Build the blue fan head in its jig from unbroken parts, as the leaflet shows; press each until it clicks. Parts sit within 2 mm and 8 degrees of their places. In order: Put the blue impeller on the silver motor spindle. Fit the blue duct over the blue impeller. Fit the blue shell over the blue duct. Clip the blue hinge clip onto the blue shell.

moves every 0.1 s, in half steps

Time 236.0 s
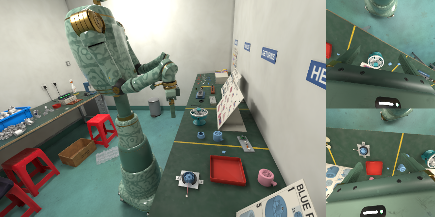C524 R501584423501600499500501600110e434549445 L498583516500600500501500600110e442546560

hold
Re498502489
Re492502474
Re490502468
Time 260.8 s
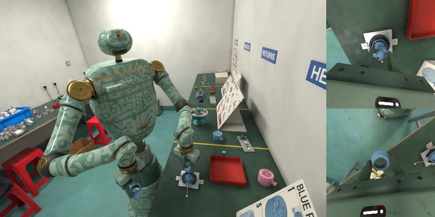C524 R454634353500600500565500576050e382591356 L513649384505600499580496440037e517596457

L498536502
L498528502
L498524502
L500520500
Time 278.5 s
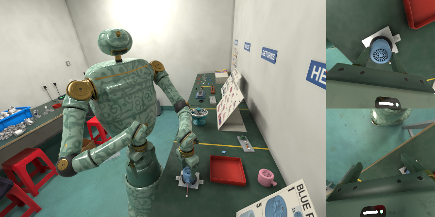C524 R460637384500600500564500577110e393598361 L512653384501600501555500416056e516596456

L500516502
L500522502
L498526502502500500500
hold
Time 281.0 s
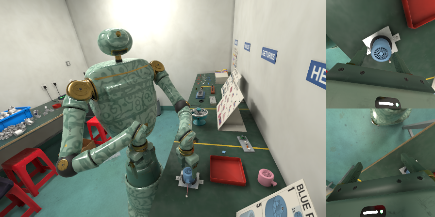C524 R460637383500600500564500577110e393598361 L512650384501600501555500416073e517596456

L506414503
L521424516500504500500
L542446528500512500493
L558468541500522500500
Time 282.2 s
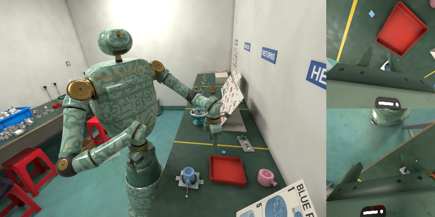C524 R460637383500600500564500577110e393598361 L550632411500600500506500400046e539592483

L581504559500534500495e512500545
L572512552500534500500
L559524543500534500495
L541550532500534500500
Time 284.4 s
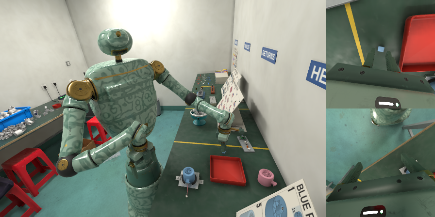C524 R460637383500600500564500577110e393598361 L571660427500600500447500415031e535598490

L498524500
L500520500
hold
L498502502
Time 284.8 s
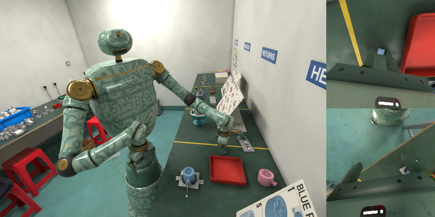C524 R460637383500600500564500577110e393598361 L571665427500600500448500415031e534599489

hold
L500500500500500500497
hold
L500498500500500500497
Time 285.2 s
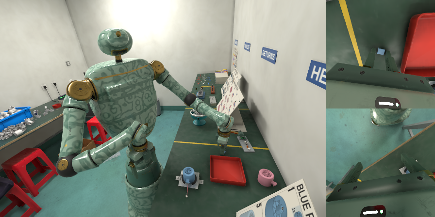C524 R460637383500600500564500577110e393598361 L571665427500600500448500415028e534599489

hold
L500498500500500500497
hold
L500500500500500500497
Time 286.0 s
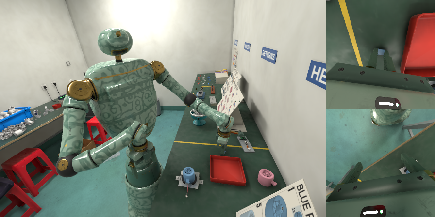C524 R460637383500600500564500577110e393598361 L571665427500600500448500415018e534599489

hold
hold
hold
L500480500
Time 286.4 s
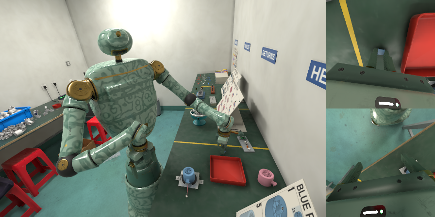C524 R460637383500600500564500577110e393598361 L571664427500600500448500415018e534599489

L500456500
L500430500
L498414498500498500500
L486420485500494500500
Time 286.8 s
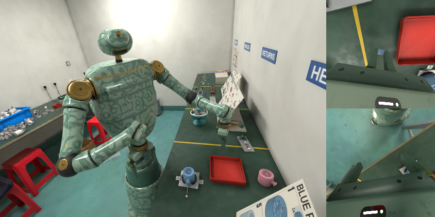C524 R460637383500600500564500577110e393598361 L570648426500600500449500414018e537596492

L470440472502486500500
L454462461506466503500
L443480455508446503500e486504453
L437490446506436501500e477506445
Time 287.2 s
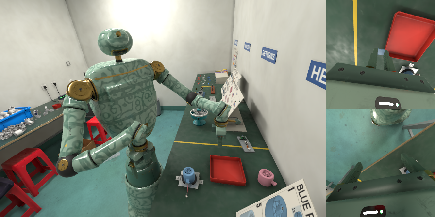C524 R460637383500600500564500577110e393598361 L560641417499600503477503403018e537595485

L428496440506434501500
L422498437506434503500
L420498437508434503500
L420498435508434501500
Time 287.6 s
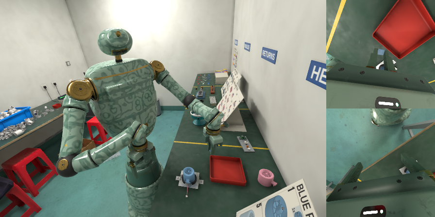C524 R460637383500600500564500577110e393598361 L543641403495600507527508404018e531595472

L420498435506436501500
L420498435506436503500
L422498437506434503500
L428502440506434501500
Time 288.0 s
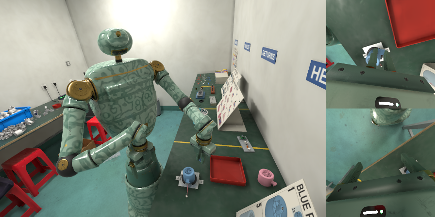C524 R460637383500600500564500577110e393598361 L526641389490599508569513429018e523593458

L433504445506438501500
L432508447506444503500
L436514448504452503500
L449516458502462502500
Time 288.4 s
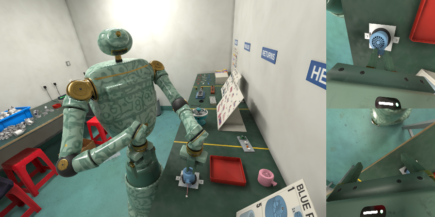C524 R460637383500600500564500577110e393598361 L513644377486599507591516463018e513588446

L465514471500472502500
L480508484498486502500
hold
hold
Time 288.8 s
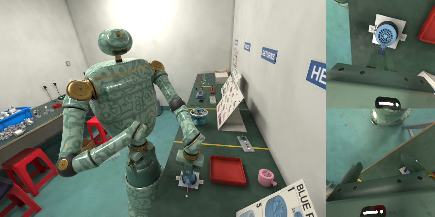C524 R460637383500600500564500577110e393598361 L509645374484599505594517472018e509587443

L502500502500500500500
L502502502
L502514500
L504526499498500498500
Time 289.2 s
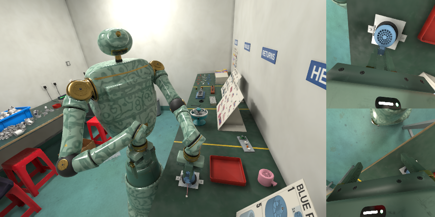C524 R460637383500600500564500577110e393598361 L510648374484599505595516472018e509587443

L502530498
L502530502
L500522502
L500512502
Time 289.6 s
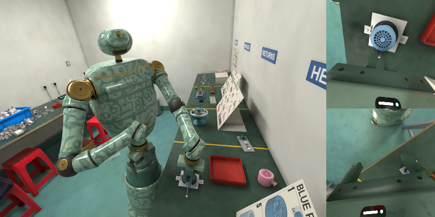C524 R460637383500600500564500577110e393598361 L510653374485599505595515472018e507587442

L498506502
L495502503
L494500501
L496500501
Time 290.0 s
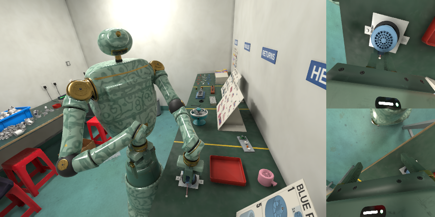C524 R460637383500600500564500577110e393598361 L510654374485599505595515472018e507587443

L498502502500500498500
L498502502501500496500
L500502500496498487500
L502502500494498479500
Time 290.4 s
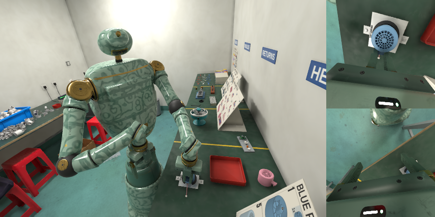C524 R460637383500600500564500577110e393598361 L509655374493600503596508472018e507589444

L502502502492500474500
L502500500492500474500
L500500500495500485500
hold
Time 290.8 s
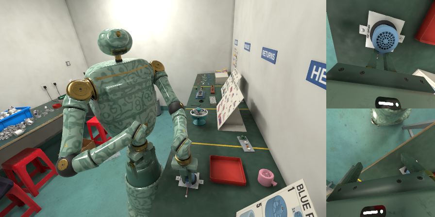C524 R460637383500600500564500577110e393598361 L510655374507600499596493472018e507593447

hold
hold
hold
hold
L500500502
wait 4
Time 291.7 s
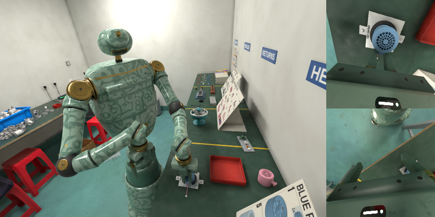C524 R460637383500600500564500577110e393598361 L510655374507600499596493472018e507593447

L502504502500500498494
L501508504
L501512506500500500500
L501516508
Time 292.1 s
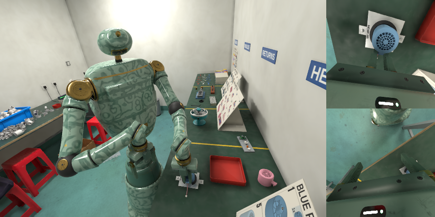C524 R460637383500600500564500577110e393598361 L510655374508600498596492472018e507594448

L501518508
L501516508
L501508506
L501502504
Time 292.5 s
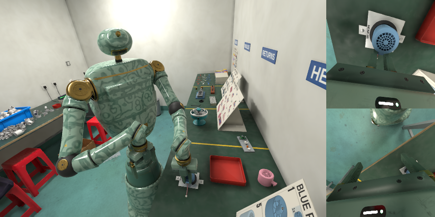C524 R460637383500600500564500577110e393598361 L510656374507600498596492472018e507594448

L501496504
L500492502
hold
hold
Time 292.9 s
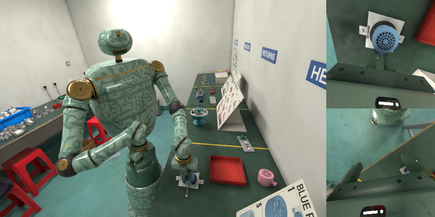C524 R460637383500600500564500577110e393598361 L510655375507600499596493472018e507594448

L500496500
hold
hold
hold
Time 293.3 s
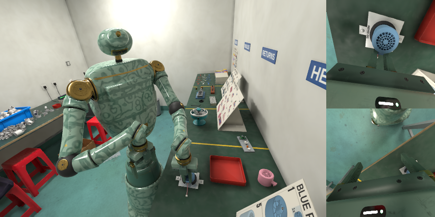C524 R460637383500600500564500577110e393598361 L510654375507600499596493472018e507593448

L500504500
L500508502500500500514
hold
L500502502
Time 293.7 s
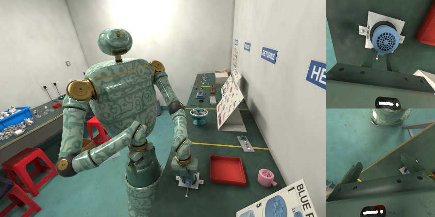C524 R460637383500600500564500577110e393598361 L510656375507600499596493472032e507594448

hold
L500496500
L500482500
L500464500
L502442502
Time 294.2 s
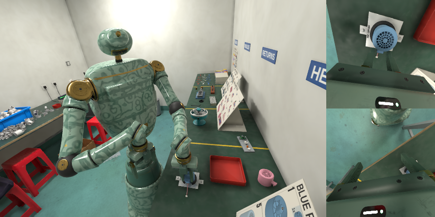C524 R460637383500600500564500577110e393598361 L510652374507600499596493472032e507593448

L499424504500500500527
L490418512
L480418523500498500540
L472424530500498500536e508506510
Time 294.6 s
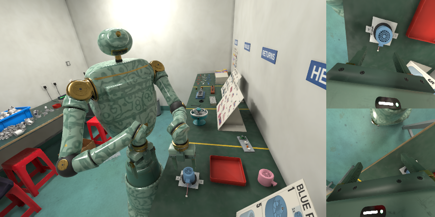C524 R460637383500600500564500577110e393598361 L507635377507600498596493472077e509594450

L470434531500500498533e527492507
L473450526e538478503
L480468519e537474499
L490484512e523482498
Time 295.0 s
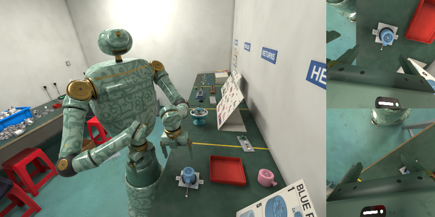C524 R460637383500600500564500577110e393598361 L501624383508600498596491472110e516591451

L495494505502500502500e508492499
hold
hold
hold
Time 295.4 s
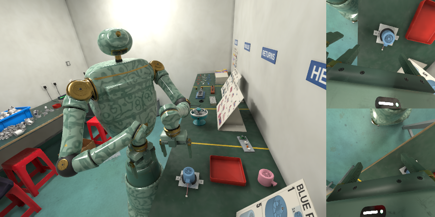C524 R460637383500600500564500577110e393598361 L501623383507600498596492472110e517590451

L500500500
hold
hold
hold
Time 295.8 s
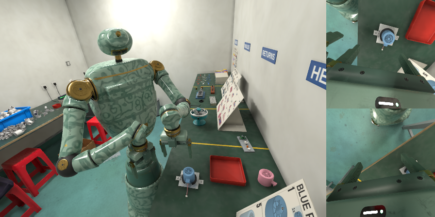C524 R460637383500600500564500577110e393598361 L501623383507600499596493472110e517590451

hold
hold
hold
hold
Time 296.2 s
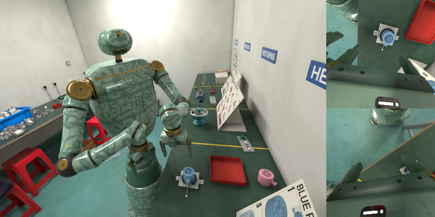C524 R460637383500600500564500577110e393598361 L501623383507600499596493472110e517590451

done
